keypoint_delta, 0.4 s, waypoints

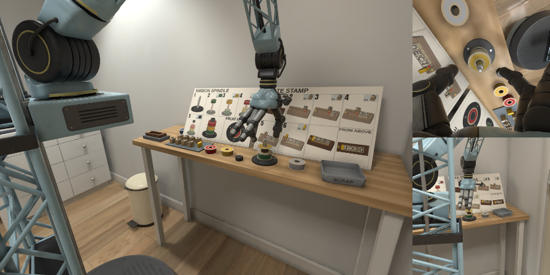R 210 239 732, -4 100 -2, -90 -5 -43, 84, tips 0 -59 176, 30 125 157, 0 48 178, -30 125 157. Base. Camera 347, -2 31 95, 100 6 0

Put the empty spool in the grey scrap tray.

R501545499482497490525501511t500516500i500500500m500489500r500499501 B500500500
